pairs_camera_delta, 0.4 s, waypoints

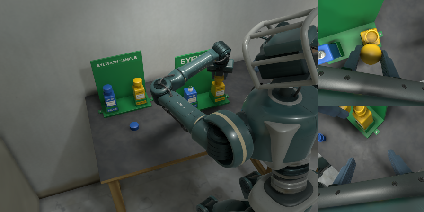R 439 -176 1333, -35 62 71, 29 -65 71, 73. L 283 -139 1359, 15 41 90, 97 10 -21, 43. Base. Camera 997, -6 -75 -66

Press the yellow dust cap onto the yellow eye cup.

R: position x=+0 y=+0 z=+0 | L: position x=+6 y=-19 z=+33 rotation rx=+0.1 ry=-0.1 rz=+0.2 grip=-10 | base forward=+0 left=+0 turn_left=+0.0
